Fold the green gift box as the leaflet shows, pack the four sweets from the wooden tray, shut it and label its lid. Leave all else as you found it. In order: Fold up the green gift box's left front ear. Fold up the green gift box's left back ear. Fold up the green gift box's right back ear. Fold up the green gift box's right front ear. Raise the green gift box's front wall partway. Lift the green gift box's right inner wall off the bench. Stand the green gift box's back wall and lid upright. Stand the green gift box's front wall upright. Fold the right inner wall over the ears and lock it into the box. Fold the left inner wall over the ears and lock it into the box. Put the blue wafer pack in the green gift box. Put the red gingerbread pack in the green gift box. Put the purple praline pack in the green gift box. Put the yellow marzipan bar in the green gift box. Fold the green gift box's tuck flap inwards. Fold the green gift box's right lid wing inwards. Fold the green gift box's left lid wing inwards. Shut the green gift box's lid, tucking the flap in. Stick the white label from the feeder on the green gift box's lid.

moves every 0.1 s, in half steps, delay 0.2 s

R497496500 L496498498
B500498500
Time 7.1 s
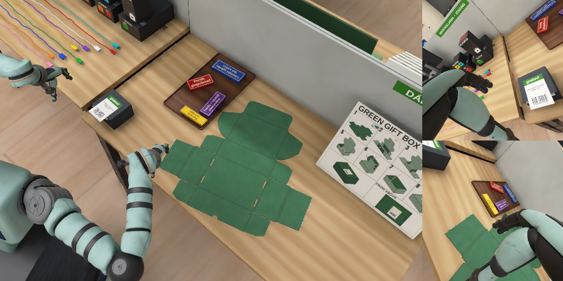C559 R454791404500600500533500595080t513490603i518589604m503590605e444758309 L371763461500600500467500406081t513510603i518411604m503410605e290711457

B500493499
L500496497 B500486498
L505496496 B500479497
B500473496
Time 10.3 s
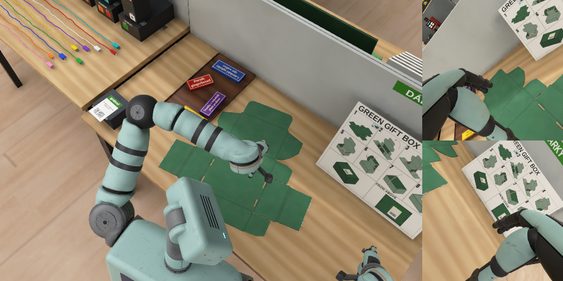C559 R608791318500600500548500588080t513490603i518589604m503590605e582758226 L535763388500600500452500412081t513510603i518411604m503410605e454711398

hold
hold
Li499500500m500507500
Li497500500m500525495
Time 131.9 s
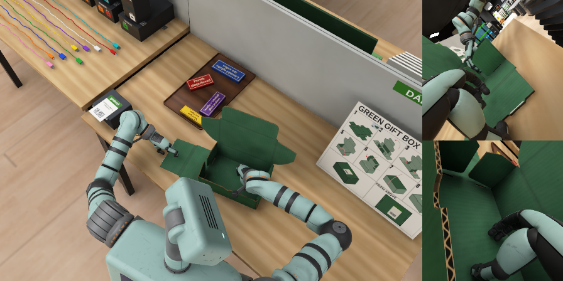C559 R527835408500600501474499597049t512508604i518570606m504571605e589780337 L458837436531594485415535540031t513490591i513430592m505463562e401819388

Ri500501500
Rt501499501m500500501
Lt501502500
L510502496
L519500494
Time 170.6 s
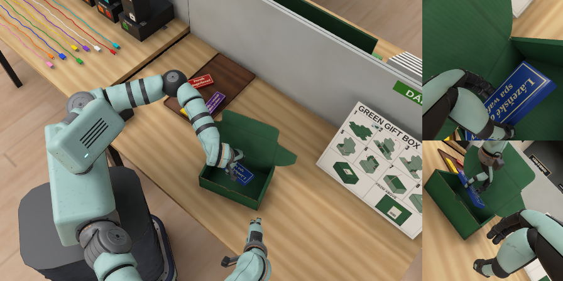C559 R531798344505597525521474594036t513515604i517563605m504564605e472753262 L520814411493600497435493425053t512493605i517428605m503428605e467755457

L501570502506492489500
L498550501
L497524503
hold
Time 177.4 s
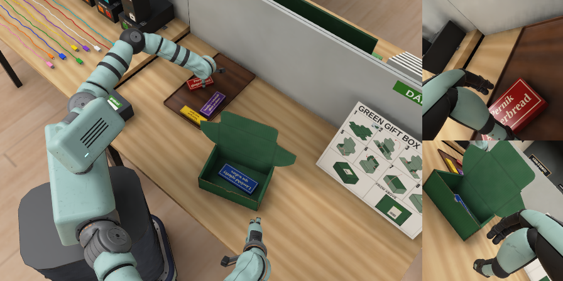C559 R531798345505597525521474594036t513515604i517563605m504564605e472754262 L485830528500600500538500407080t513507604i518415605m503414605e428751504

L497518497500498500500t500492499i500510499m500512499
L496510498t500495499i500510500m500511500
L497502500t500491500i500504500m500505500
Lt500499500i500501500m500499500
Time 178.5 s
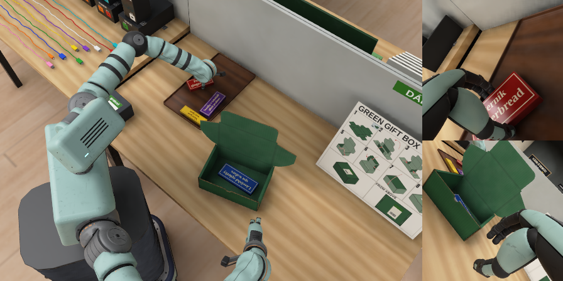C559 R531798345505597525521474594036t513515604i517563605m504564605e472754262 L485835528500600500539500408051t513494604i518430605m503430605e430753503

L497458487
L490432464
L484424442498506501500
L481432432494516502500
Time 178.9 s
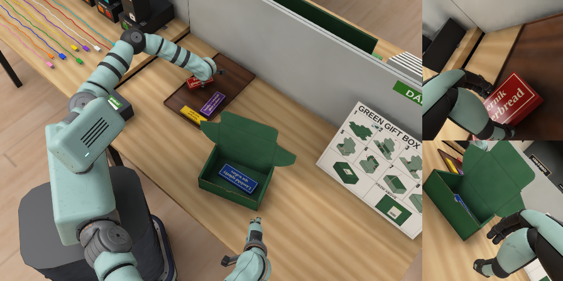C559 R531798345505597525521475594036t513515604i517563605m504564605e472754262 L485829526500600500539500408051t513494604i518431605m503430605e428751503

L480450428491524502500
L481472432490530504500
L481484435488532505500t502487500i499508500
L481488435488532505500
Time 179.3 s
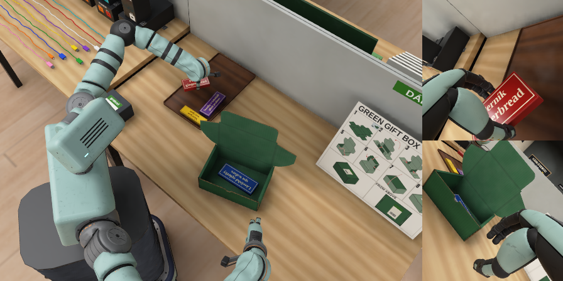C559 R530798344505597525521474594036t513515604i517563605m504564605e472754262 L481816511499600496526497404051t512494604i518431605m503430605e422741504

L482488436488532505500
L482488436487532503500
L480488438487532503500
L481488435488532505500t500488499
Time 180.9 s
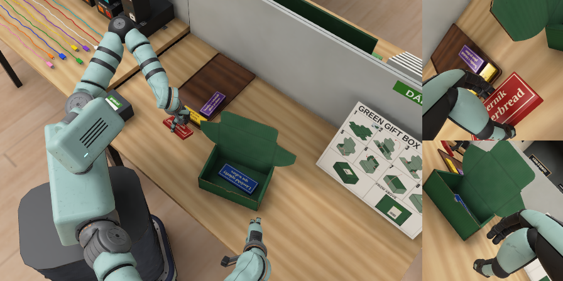C559 R531798344505597525521474594036t513515604i517563605m504564605e472754262 L468809450472593477438464431051t513494604i517430605m503430605e422736502

L492494438490524504500
L495496473496512501500
L498496494
hold
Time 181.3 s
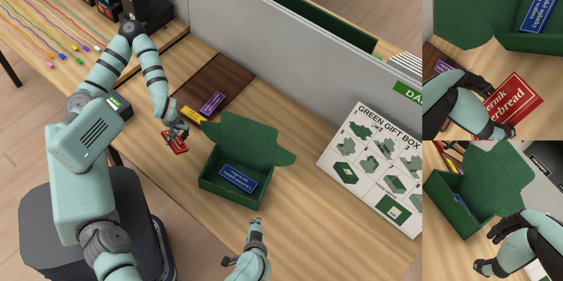C559 R531798344505597525521474594036t513515604i517563605m504564605e472754262 L466808435465591476426458447051t512494604i517430605m503430605e431735498

hold
hold
L537498481505494496500
L577498460506490492500
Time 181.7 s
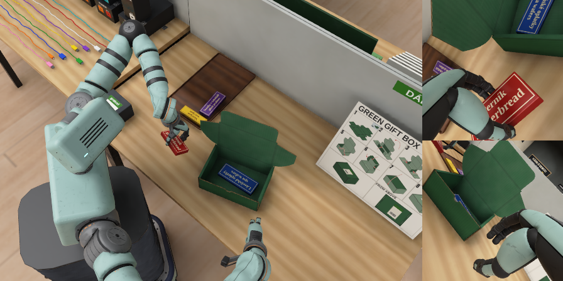C559 R531798344505597525521474594036t513515604i517563605m504564605e472754262 L466808435465591476426458448051t512494604i517430605m503430605e431736498

L590498451508490491500
L591498453509488489500
L590496451511488488500
L588496452511490488500
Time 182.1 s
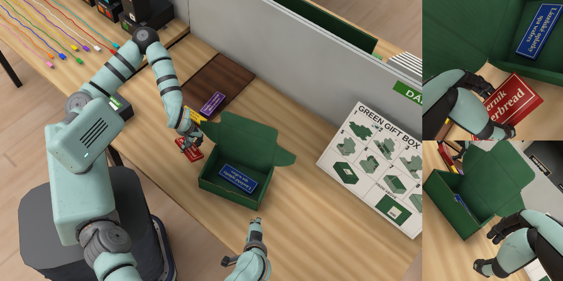C559 R531798344505597525521474594036t513515604i517563605m504564605e472754262 L485808426472594480428465440051t512494604i517430605m503430605e447735484

L587496454508490488500
L588498455508488488500
L590500454509488487500
L587508457511488485500
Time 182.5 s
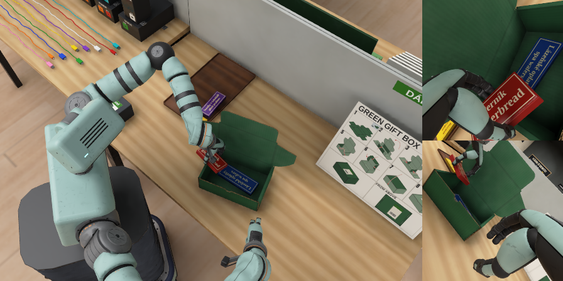C559 R531798344505597525521474594036t513515604i517563605m504564605e472754262 L502808417479597484431474433051t512494604i517430605m503430605e457735472

L567532471514484483500
L544558486517480480500
L524572497517482480500
L511576504513486484500
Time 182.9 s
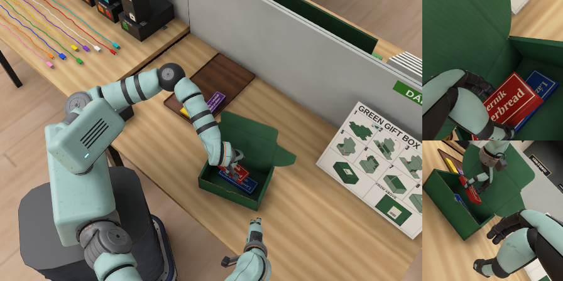C559 R531798344505597525521474594036t513515604i517563605m504564605e472754262 L520814409490599492437488423051t512494604i517430605m503430605e466740453

L501564504508492491500
L498546504
L497522503
hold
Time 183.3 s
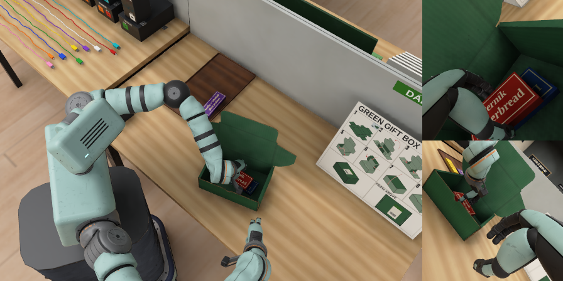C559 R531798344505597525521474594036t513515604i517563605m504564605e472754262 L522829410499600500443500418051t512494604i517430605m503430605e469749444

L496500501
hold
Lt501490500i500506500m500503500
Lt500497500i500502500m500501500
Lt500501500i500499500m500499500
Lt500501500i500499500m500499500
Lt500502500i500498500m500498500
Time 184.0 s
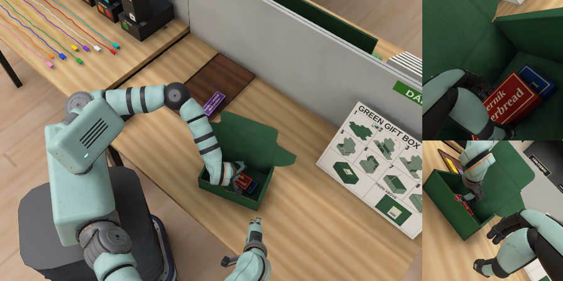C559 R531798344505597525521474594036t513515604i517563605m504564605e472754262 L523831410500600501443501418053t512495604i517430606m503429605e470751443

Lt500502500i500498500m500497500
Lt500505500i500493500m500493500
Lt500508500i500490500m500487500
hold
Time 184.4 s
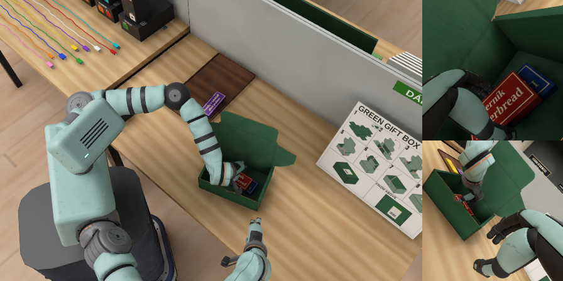C559 R531798344505597525521474594036t513515604i517563605m504564605e472754262 L522832410500600500443500418057t512497604i517427606m503427605e470752443

Lm501495500
Li500498500m501500500
hold
L497490500m500501500
L494450502498502501500
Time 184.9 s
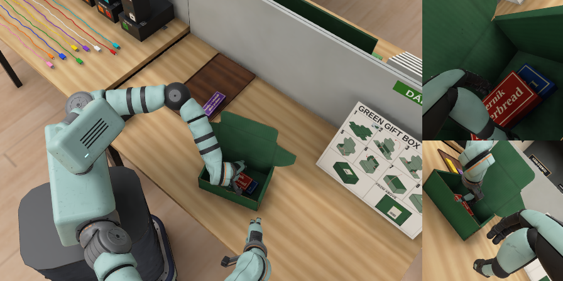C559 R531798344505597525521474594036t513515604i517563605m504564605e472754262 L522832410500600500443500418075t512504604i518418606m504416605e470752443

L485410505495504504500
L465404509488512510500
L445416516483518517500
L426440527482518519500e467466584
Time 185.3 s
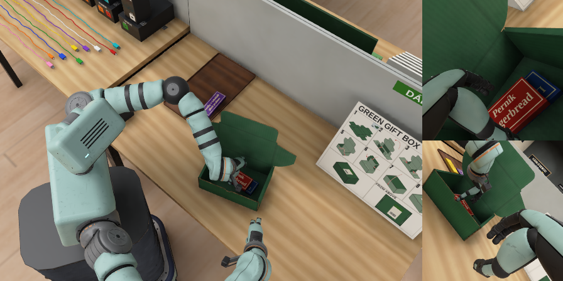C559 R531798344505597525521474594036t513515604i517563605m504564605e472754262 L521822410499600499442498419075t512505604i518417606m504417605e468744446

L410464536483518517500
L402482545486516517500
L399494548487514516500
L399498548488512513500
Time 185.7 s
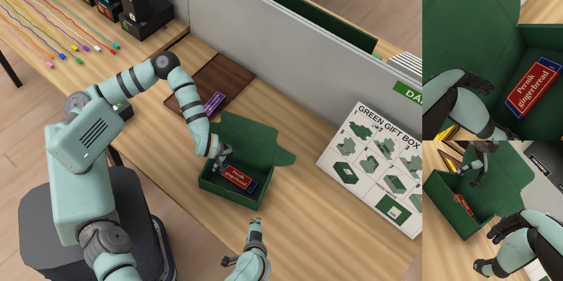C559 R531798344505597525521474594036t513515604i517563605m504564605e472753262 L506809415486598487432481429075t512505604i518417606m504417605e460735465

L397498549488512513500
L401498554491514513500
L406500560491518511500
L426502570492526507500
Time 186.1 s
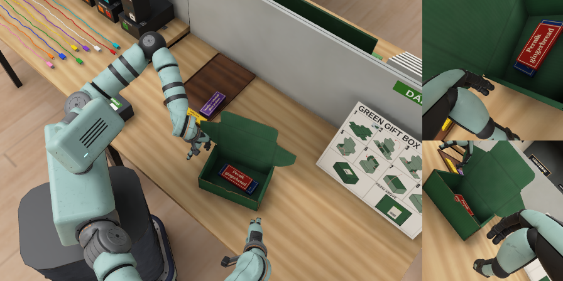C559 R531798344505597525521474594036t513515604i517563605m504564605e472754262 L484808425476595480428468438075t512505604i518417606m504417605e448733483

L447504580494532500500
L469504583498534494500
L487504580499534493500
L500504574499534490500
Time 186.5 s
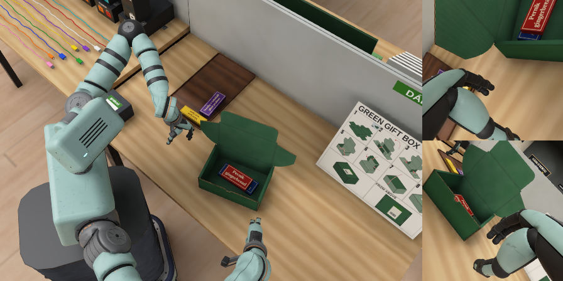C559 R531798344505597525521474594036t513515604i517563605m504564605e472754262 L468808439469593480419463455075t512505604i518417606m504417605e427737500

L508504570501536486500
L514504565501536486500
L516504558502534487500
L520504551502534487500
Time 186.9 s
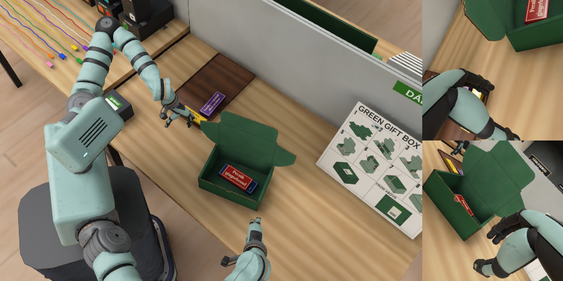C559 R531798345505597525521474594036t513515604i517563605m504564605e472754262 L468810458473595488406471481075t512505604i518417606m504417605e403741509

L526506546501536486500
L530508540500536487500
L531508536500534487500
L533508532501534486500
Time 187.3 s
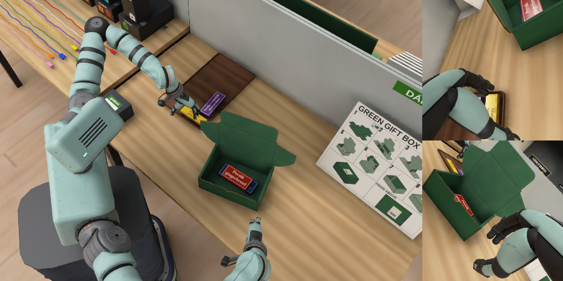C559 R531798345505597525521474594036t513515604i517563605m504564605e472754262 L474812469480598494402480507075t512505604i518417606m504417605e398743510

L535508531501536486500
L536508530501536486500
L537510531501534486500
L540516537501534486500
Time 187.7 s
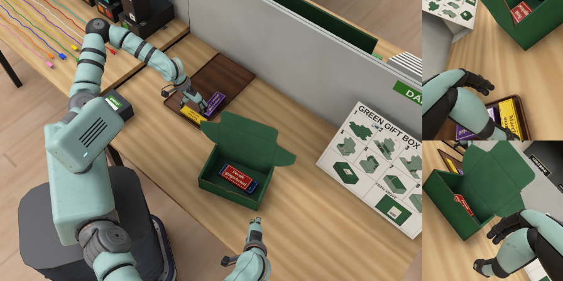C559 R531798345505597525521474594036t513515604i517563605m504564605e472754262 L481814476487599498405488529075t512505604i518417606m504417605e399745510

L544522544501534486500
L543532553501524489500
L540542558502514493500
L534548558502508496500
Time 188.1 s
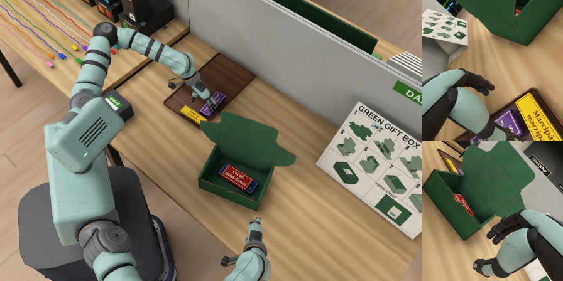C559 R531798345505597525521474594036t513515604i517563605m504564605e472754262 L490818484497600500415497553075t512505604i518417606m504417605e405750511

L529544555
L516526534
hold
L497498500
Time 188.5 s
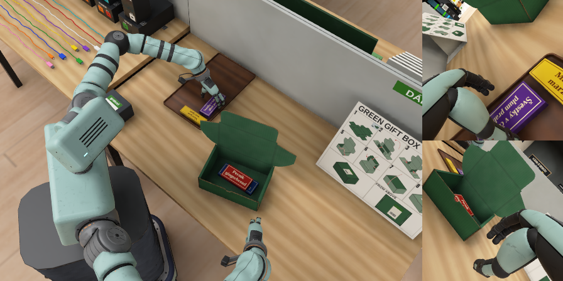C559 R531798345505597525521474594036t513515604i517563605m504564605e472754262 L499828497500600499419500559075t512505604i518417606m504417605e413760510

hold
L497500500t500497500i500502500m500503500
L500510500500498500500t500491500i500507500m500509500
L502522499500496500500t500488500i500511499m500513500
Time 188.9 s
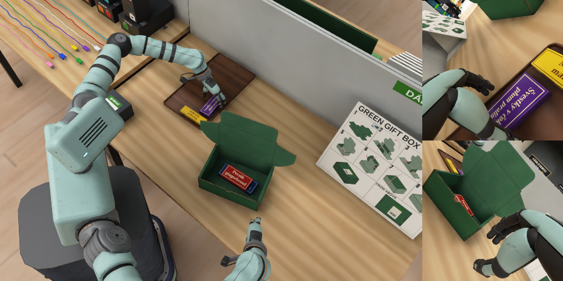C559 R530798345505597525521474594036t513515604i517563605m504564605e472753262 L499830498500600500419500559075t512505604i518417606m504417605e413761510

L500522497t500488500i500510499m500512500
L500514497t500488500i500510500m500512500
L499504498t500498500i500501500m500501500
Lt501495500i500503500m500499500
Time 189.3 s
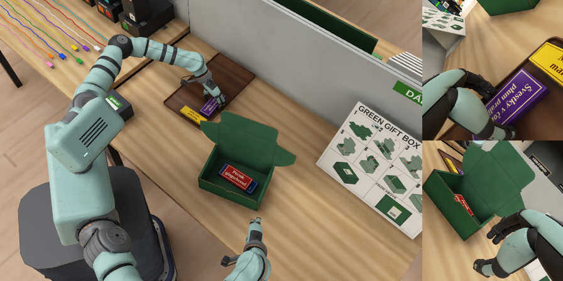C559 R531798345505597525521474594036t513515604i517563605m504564605e472754262 L500834498500600500418500557053t512494604i517428605m504429605e414763510

Lt501491500i500504500m500501500
Lt501488499i500507500m500504499
hold
Lt501488498i500509499m500506499
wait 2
L497486500
L495470497e498482501
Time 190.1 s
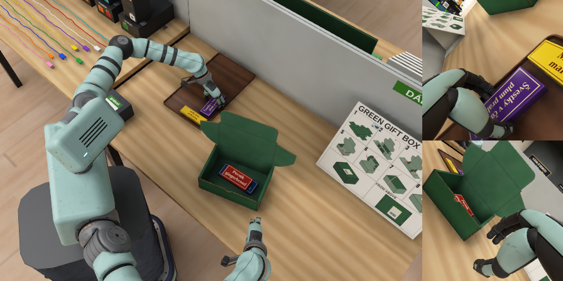C559 R531798345505597525521474594036t513515604i517563605m504564605e472754262 L500835498500600500418500557045t513490604i518432605m504432605e414764509

L489442481e491460502
L479420463501496502500
L465422454500488506500
L454440450499478508500
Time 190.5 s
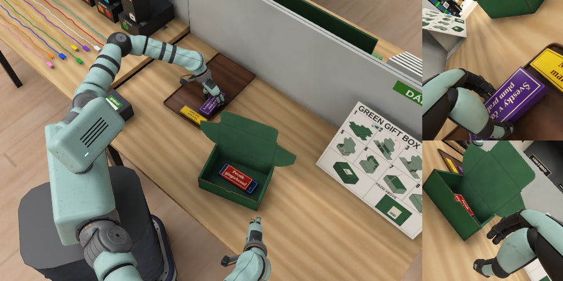C559 R531798345505597525521475594036t513515604i517563605m504564605e472754262 L499829497500600500418500557045t513490604i518432605m504432605e413759510

L452462451499472511500
L454478456498468513500
L453486458498468513500
L453486458498468513500t500487499
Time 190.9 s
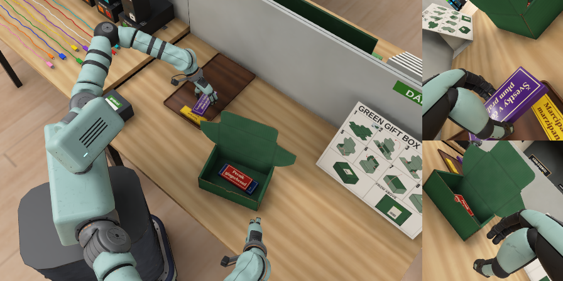C559 R530798344505597525521474594036t513515604i517563605m504564605e472754262 L489816485493600500409494541045t513490604i518432605m504432605e403747510

L453486458499468514500
L456486459500468513500
L458486457499468511500
L459486456498468513500
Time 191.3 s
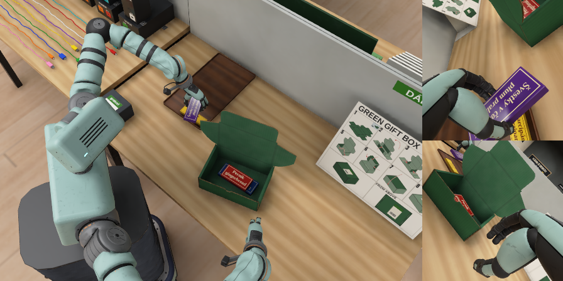C559 R531798345505597525521474594036t513515604i517563605m504564605e472754262 L480814477485599497403486521045t513490604i518432605m504432605e399744510

L464488452499468514500
L468490448499468514500
L476490444498468513500
L480490440498468513500
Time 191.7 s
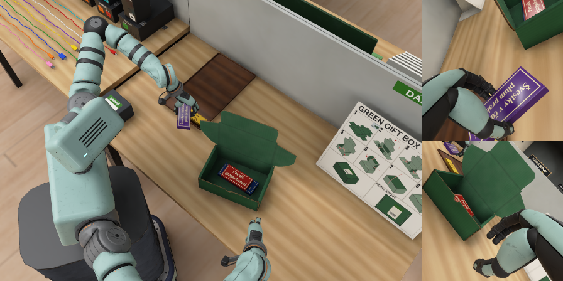C559 R530798345505597525521474594036t513515604i517563605m504564605e472754262 L471811467478597493403477497045t513490604i518432605m504432605e399742509

L483490435500466513500
L488492431500466513500e581484477
L491492431498468513500e582478469
L491492431498468513500e581480465
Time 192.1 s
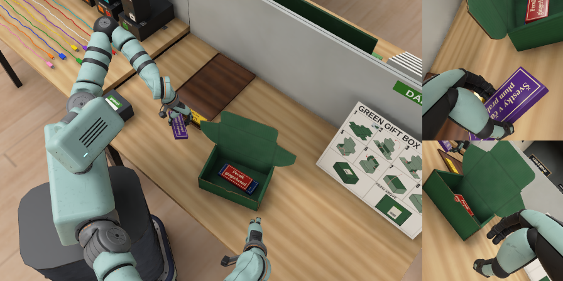C559 R531798345505597525521475594036t513515604i517563605m504564605e472754262 L467810454471595486409469474045t513490604i518432605m504432605e409741508

L491492431500468513500
L490492437499470511500
L493494461498480507500
hold
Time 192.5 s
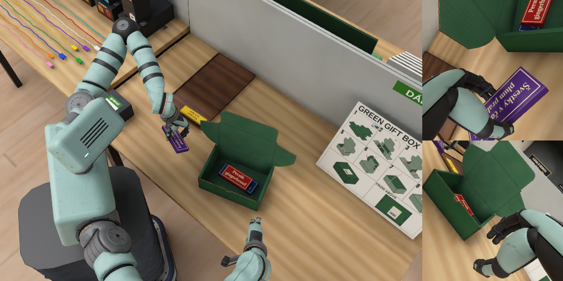C559 R531798345505597525521474594036t513515604i517563605m504564605e472754262 L465809439467592479421460453045t513490604i518432605m504432605e427736500

hold
hold
hold
L538496480505496496500
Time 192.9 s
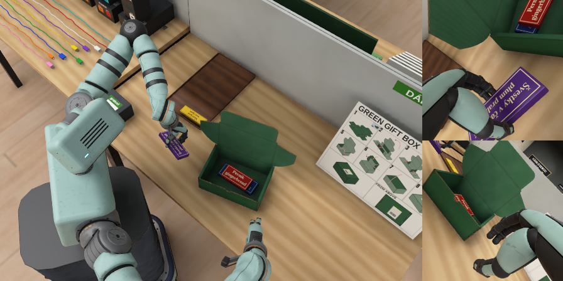C559 R531798344505597525521474594036t513515604i517563605m504564605e472754262 L465808433466591475427458446045t513490604i518432605m504432605e433734496

L578496462509492492500
L593498454509490489500
L591498456509490489500
L590496457509490489500
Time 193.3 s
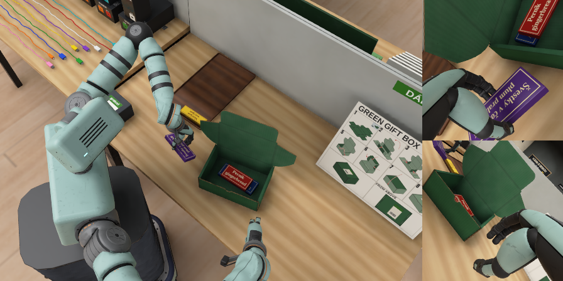C559 R530798345505597525521475594036t513515604i517563605m504564605e472754262 L473808430469592477428461443045t512490604i518432605m504432605e440733490

L590496457508490488500
L590498457508490488500
L590498457509490489500
L591498458511490488500
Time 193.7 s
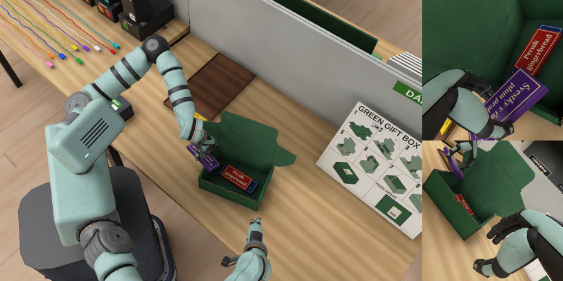C559 R531798344505597525521474594036t513515604i517563605m504564605e472754262 L494808420477596482430471435045t512490604i518432605m504432605e454733475

L588502461511490485500
L569520472514486483500
L545542488517482480500
L524556497517482480500
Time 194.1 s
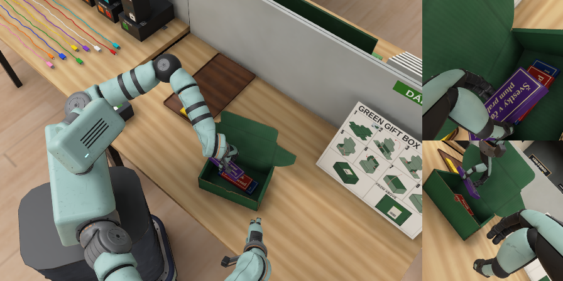C559 R531798344505597525521474594036t513515604i517563605m504564605e472754262 L515809411485598488434481428045t512490604i518432605m504432605e464736457

L511562504514486483500
L504558505506492489500
L500544503502498496500
L497522503
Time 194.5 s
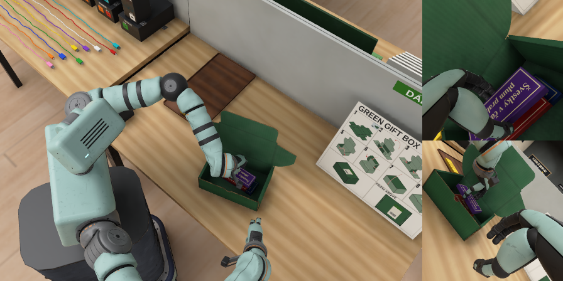C559 R531798344505597525521474594036t513515604i517563605m504564605e472754262 L522823410499600500442499418045t512490604i518432605m504432605e469746444

hold
hold
hold
Lt500490499i500506500m500503500
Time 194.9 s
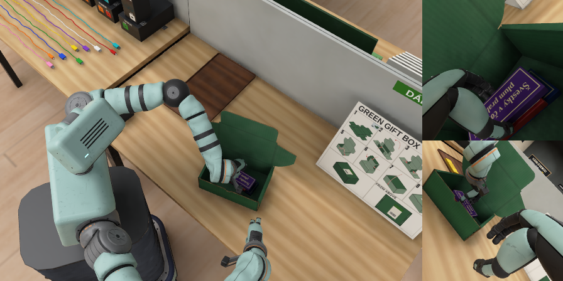C559 R531798344505597525521474594036t513515604i517563605m504564605e472754262 L523827410500600500443500418045t512490604i518433605m504432605e469747443

Lt500497500i500502500m500501500
Lt500501500i500499500m500499500
Lt500501500i500499500m500499500
Lt500502500i500498500m500498500
Lt500502500i500498500m500498500
Lt500506500i500494500m500494500
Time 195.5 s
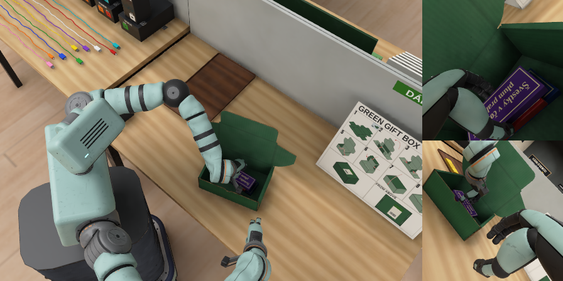C559 R531798344505597525521474594036t513515604i517563605m504564605e472754262 L523827410500600500443500418049t512492604i518431605m504431605e469748443

Lt500506500i500494500m500494500
Li500495500
hold
Lm500499500
hold
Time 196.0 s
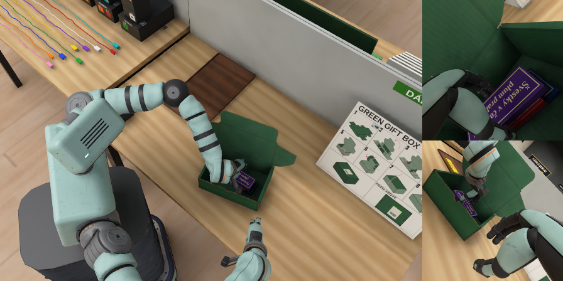C559 R531798344505597525521474594036t513515604i517563605m504564605e472754262 L522827410500600500443500418061t512498605i518424605m504424605e469748443

L496490501
L487456503497504503500
L476420505491508508500
L455414512486514515500
L438428520482518519500e470462579
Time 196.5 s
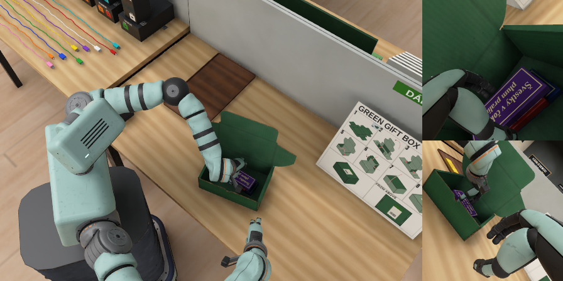C559 R531798344505597525521474594036t513515604i517563605m504564605e472754262 L522824410499600499442499419062t512498605i518424605m504424605e469745445

L420454530482518519500
L408476540485516516500
L402490545487514516500
L400496547489512515500
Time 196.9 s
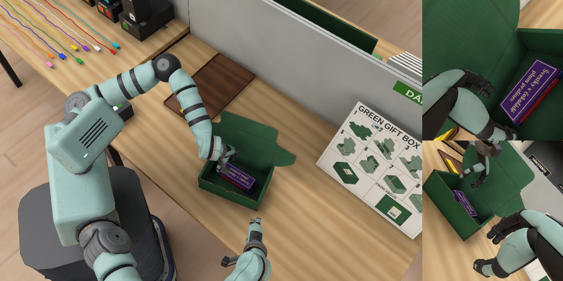C559 R531798344505597525521474594036t513515604i517563605m504564605e472753262 L509809414487599488433483427063t512499605i518424605m504424605e462734461

L400498547488512513500
L402498548489510512500
L404500554492510512500
L412502563494508511500
